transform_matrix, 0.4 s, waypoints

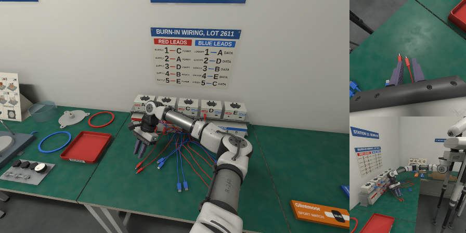R 682 233 78, -46 30 -84, 54 84 1, 23. Base. Head 7 39. Camera 255 11 656, 77 10 -63, 13 -99 0
matrix: -0.705 0.541 -0.458 0.682 0.448 0.841 0.303 0.233 0.549 0.009 -0.836 0.078; gripper: 0.023
base: 0.000 0.000 0.000
head: 0.126 0.675

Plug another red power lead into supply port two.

matrix: -0.741 0.469 -0.481 0.671 0.387 0.883 0.264 0.235 0.549 0.009 -0.836 0.013
